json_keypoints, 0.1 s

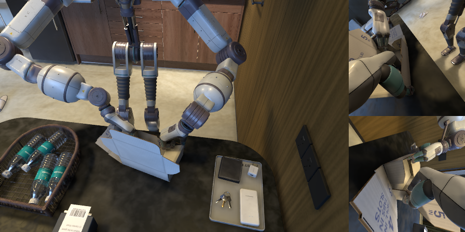R 622 65 61, 64 -7 -76, 11 99 1, 0, tips 22 49 153, 25 66 154, 9 56 78. L 575 290 38, 0 15 -99, 2 99 15, 21, tips 25 -28 154, 23 -84 155, 9 -54 93. Base. Camera 1261 336 910, -72 -5 -70, -7 100 0
{"right": {"points": [545.4, 72.8, 152.8, 621.2, 54.8, 61.0, 623.5, 74.7, 61.1], "thumb": [22.3, 48.9, 152.7], "index": [25.3, 65.8, 153.9], "middle": [8.6, 56.1, 78.5]}, "left": {"points": [575.3, 272.4, 156.9, 575.8, 310.0, 41.1, 575.1, 269.7, 35.2], "thumb": [24.6, -28.1, 153.6], "index": [22.6, -84.1, 154.8], "middle": [8.7, -54.4, 92.6]}, "base": [0.0, 0.0, 0.000]}

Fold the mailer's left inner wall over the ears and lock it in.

{"right": {"points": [546.6, 72.2, 151.0, 622.5, 53.9, 59.3, 624.8, 73.8, 59.4], "thumb": [28.6, 71.4, 143.6], "index": [29.2, 43.5, 143.6], "middle": [8.6, 56.1, 78.4]}, "left": {"points": [572.5, 263.7, 162.5, 571.0, 302.3, 48.1, 571.3, 275.9, 42.4], "thumb": [18.2, -31.9, 153.2], "index": [23.0, -81.3, 154.8], "middle": [8.2, -54.3, 94.2]}, "base": [0.1, 0.0, 0.000]}
